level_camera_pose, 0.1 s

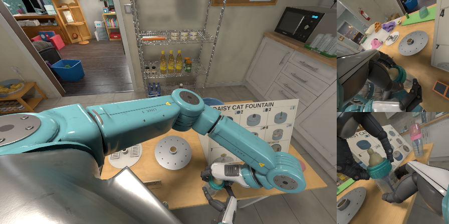R 180 588 158, -35 44 83, 92 0 39, 50, tips 16 12 124, 21 77 125, 5 78 125. L 175 512 160, -1 100 0, 96 1 -26, 52, tips 14 -11 124, 24 -77 126, 6 -78 126. Base. Head 40 45. Camera 643, 0 71 70, 100 0 0
R545647289465544583592500539050t500500500i500500500m500500500 L544628290499600500596501474052t500500500i500500500m500500500 B500500500 E500500

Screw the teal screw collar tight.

R545647289465544583592501539035t503537490i499478494m500485496 L544628290499600500596501472053i500499500m500499500
